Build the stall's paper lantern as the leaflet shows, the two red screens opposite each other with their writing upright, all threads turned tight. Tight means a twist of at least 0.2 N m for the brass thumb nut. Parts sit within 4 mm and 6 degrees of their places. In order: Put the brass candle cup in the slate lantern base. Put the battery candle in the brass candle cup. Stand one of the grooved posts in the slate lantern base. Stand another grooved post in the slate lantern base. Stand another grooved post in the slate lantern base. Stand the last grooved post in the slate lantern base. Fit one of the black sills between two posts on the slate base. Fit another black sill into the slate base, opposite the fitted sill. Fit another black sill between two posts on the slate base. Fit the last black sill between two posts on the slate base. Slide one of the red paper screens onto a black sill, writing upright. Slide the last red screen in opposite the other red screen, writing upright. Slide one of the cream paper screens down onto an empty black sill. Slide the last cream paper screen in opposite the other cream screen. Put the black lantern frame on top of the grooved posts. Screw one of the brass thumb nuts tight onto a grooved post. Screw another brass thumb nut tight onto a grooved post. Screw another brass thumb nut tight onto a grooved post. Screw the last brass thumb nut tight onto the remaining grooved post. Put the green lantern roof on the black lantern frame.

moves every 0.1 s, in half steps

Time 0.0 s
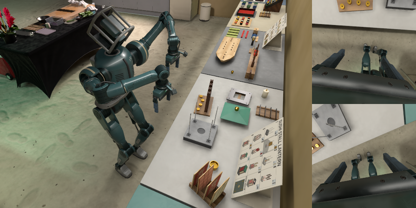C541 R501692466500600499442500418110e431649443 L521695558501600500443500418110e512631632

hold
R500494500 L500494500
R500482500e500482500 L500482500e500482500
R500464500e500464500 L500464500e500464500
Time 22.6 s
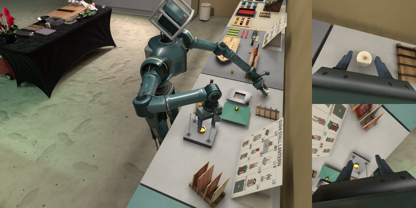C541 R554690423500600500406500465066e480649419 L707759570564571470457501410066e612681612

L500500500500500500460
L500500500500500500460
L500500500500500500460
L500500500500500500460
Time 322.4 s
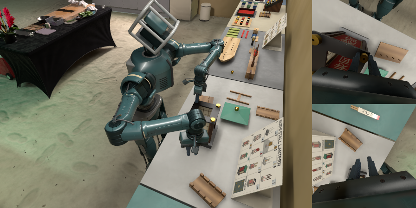C541 R532691385500600501401500489021e458647381 L556713498499600499536501593024e593654565

L506502501500616502500e498500500
L506502501500616500500
L506502501498616500500
L504502501498618500500
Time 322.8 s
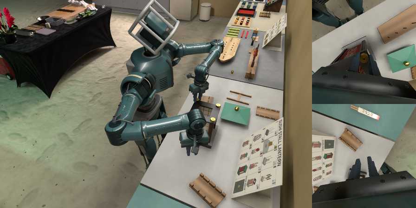C541 R532691385500600501401500489021e458647381 L556713499499600500594501535024e593655565

L504502499498618500500e501500504
L504502499500608500500
L504502499500568500500
L504502499500526500500
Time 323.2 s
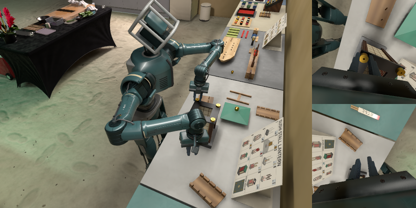C541 R532691385500600501401500489021e458647381 L557713499499600500597501475024e593655565

L504502501500506500500
hold
hold
L502502498500500500511
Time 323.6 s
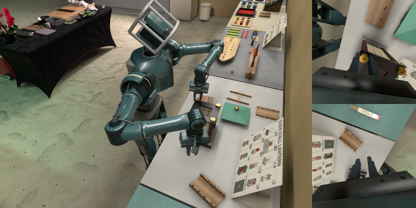C541 R532691385500600501401500489021e458647381 L557713499499600500596500474025e593655565

hold
hold
hold
L500500502500492500500
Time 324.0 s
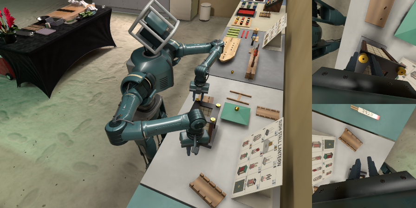C541 R532691385500600501401500489021e458647381 L557713498499600500597500474035e593655565

L500498500500452500500
L500498500500406500500
L500498500500384500500e500496502
L500500500500380500500
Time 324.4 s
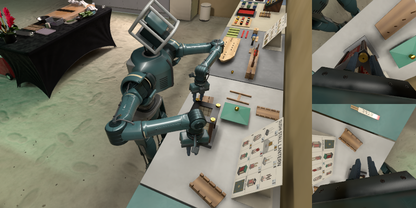C541 R532691385500600501401500489021e458647381 L557713499499600500592501540035e593655565

L500500500500378498500
L500500500500380498500e500492500
L500500500500378500500
L500500500500378500500
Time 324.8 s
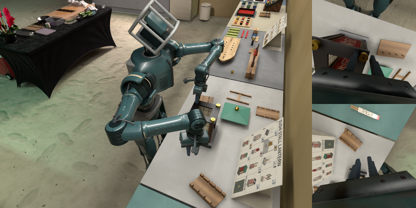C541 R532691385500600501401500489021e458647381 L557713499499600499527501596035e593654565

L500500500502378500500
L500500500502380500500
L500500498500380498500e500494498
L500500500500380498500
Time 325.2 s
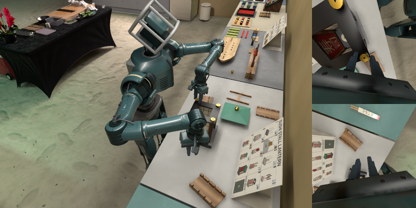C541 R532691385500600501401500489021e458647381 L557713498500600499443500582035e593654565

L500500500500378500500
L500500500502378500500e500492500
L500500500502378500500
L498500500500380498500
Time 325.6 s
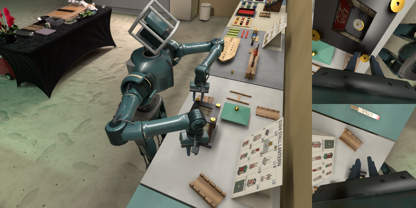C541 R532692385500600501401500489021e458647381 L557713498499600500402499518035e592652565

L500500500500380498500
L500500500500378500500
L500500500500380500500e500492502
L500500500500378500500
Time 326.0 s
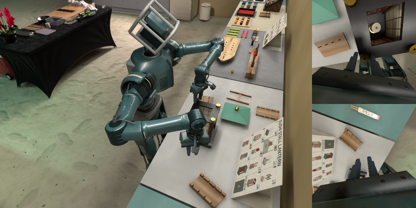C541 R532691385500600501401500489021e458647381 L557713498499600499431499428035e592652565

L500500500500378500500
L500500500500380500500
L500500500502380500500
L500500500502378500500e498488498
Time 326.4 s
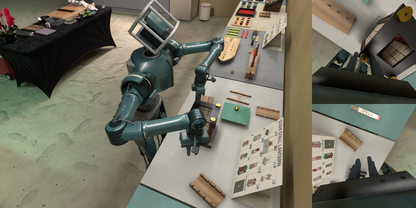C541 R532691385500600501401500489021e458647381 L557713498499600500513500401035e592651565

L500500500500380498500
L500500500500388498465
L500500500500428500500
L500500500500472500500
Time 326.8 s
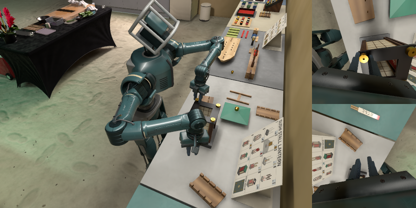C541 R532691385500600501401500489021e458647381 L557713499499600500570501429025e592650565

hold
L500500498500508500500
L500500498500550500500
L500500498498594500500
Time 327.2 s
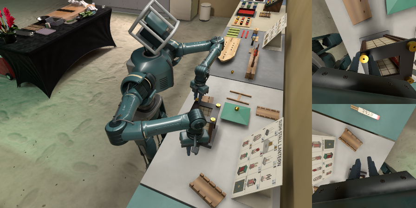C541 R532691385500600501401500489021e458647381 L557713498499600500552500414024e592650565

L500500500498618500500
L500500500500622502500e500500500
L500500500500622502500
L500500500500622502500
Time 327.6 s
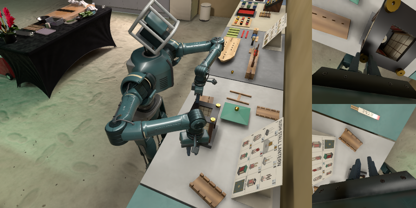C541 R532691385500600501401500489021e458647381 L557713498499600500466499406024e592651564

L500500502500620502500
L500500502500620502500e501500504
L500500502500622502500
L501500504500622502500
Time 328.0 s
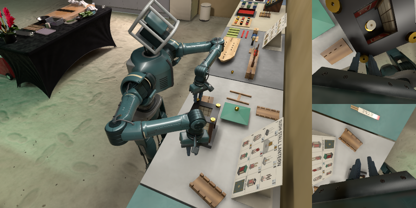C541 R532691385500600501401500489021e458647381 L557713498499600500406499467024e592652564

L501500504500622502500
L501500504500620500500e500500502
L503500505500622500500
L503500505500622500500
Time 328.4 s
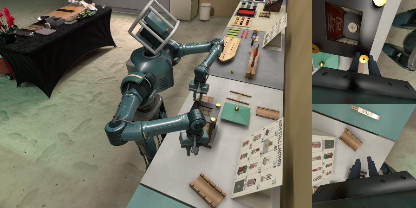C541 R532692385500600501401500489021e458647381 L556713498499600499414500552024e592653564

L506500503500620500500
L506500503500622500500e500498502
L506500503500622500500
L506500503500620500500
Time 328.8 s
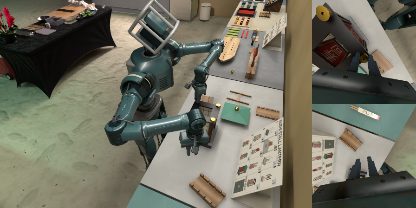C541 R532691385500600501401500489021e458647381 L556713498499600499486500599024e593653564

L506500501500620500500
L506500501500622500500e501500504
L506500501500620500500
L506500499498620500500
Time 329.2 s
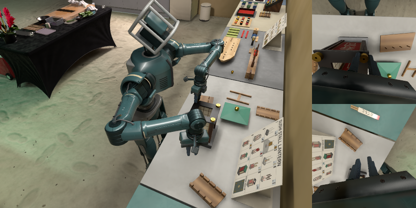C541 R532691385500600501401500489021e458647381 L556713499499600500568501573024e593654564

L506500499498622502500e499498504
L504500499498620502500
L504500499498620500500
L504500499498614502500
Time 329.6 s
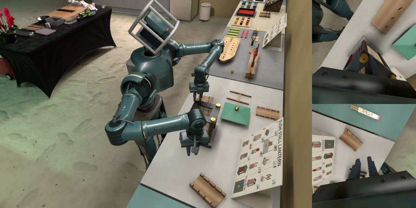C541 R532691385500600501401500489021e458647381 L557713499499600500600501505024e593655565

L502500498498572502500
L502500498500526500500
L502500498500504500500
hold
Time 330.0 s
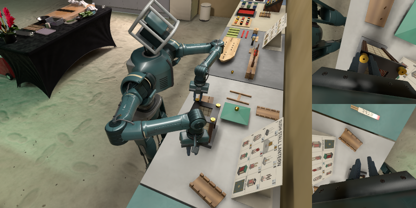C541 R532691385500600501401500489021e458647381 L557713499499600500596501472024e593655565

L502500498500500500511
hold
hold
hold
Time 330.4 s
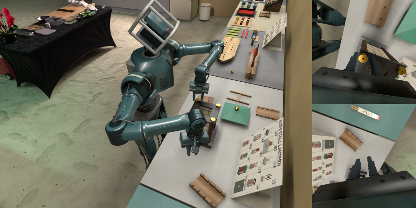C541 R532691385500600501401500489021e458647381 L557713498499600500596501472035e593655565

L500500500500490500500
L500500500500450500500
L500500500500406500500e500492502
L500500500500384500500
